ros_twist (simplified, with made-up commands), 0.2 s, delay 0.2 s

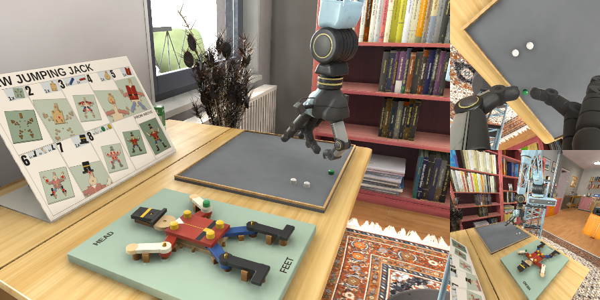R 449 -195 77, 1 -3 -100, 19 -98 3, 18, tips 0 -22 158, 30 123 159, 0 19 160, -30 123 159. Base. Camera 931 579 421, -25 -90 -35, -96 28 -1

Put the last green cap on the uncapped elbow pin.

twist: {linear: {x: -0.061, y: -0.021, z: -0.084}, angular: {x: 0.00, y: 0.00, z: -0.27}}
gripper: {position: 0.019}
thumb: {thumb_x: 0.000, thumb_y: 0.000, thumb_z: 0.000}
index: {index_x: 0.000, index_y: 0.000, index_z: 0.000}
middle: {middle_x: 0.000, middle_y: 0.000, middle_z: 0.000}
ring: {ring_x: 0.000, ring_y: 0.000, ring_z: 0.000}
cmd_vel: {linear: {x: 0.000, y: 0.000}, angular: {z: 0.00}}
